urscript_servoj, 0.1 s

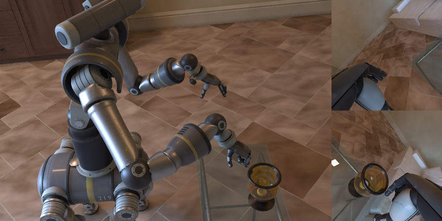R joints 54 54 -43 108 33 -77 38, 626 -297 817, -10 -18 -98, 99 -1 -10, 26, tips 13 13 104, 13 66 106, 5 37 62, -8 34 55, -18 33 50. L joints 31 6 -17 120 -2 -92 18, 586 115 815, 0 0 -100, -100 0 0, 81, tips 13 10 103, 18 -89 104, 3 -89 105, -11 -90 102, -24 -88 86. Torso joints 181. Camera 441 -1170 1816, -4 77 -64, 100 -2 -9
servoj([0.9491, 0.9397, -0.7431, 1.8845, 0.5827, -1.3391, 0.6583]) # right
rq_move(173) # right
set_thumb([0.013, 0.013, 0.104]) # right
set_index([0.013, 0.066, 0.106]) # right
set_middle([0.005, 0.037, 0.062]) # right
set_ring([-0.008, 0.034, 0.055]) # right
set_little([-0.018, 0.033, 0.050]) # right
servoj([0.5450, 0.1114, -0.2948, 2.0887, -0.0397, -1.5987, 0.3112]) # left
rq_move(0) # left
set_thumb([0.013, 0.010, 0.103]) # left
set_index([0.018, -0.089, 0.104]) # left
set_middle([0.003, -0.089, 0.105]) # left
set_ring([-0.011, -0.090, 0.102]) # left
set_little([-0.024, -0.088, 0.086]) # left
set_torso([0.181])

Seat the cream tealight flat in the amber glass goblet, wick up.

halt
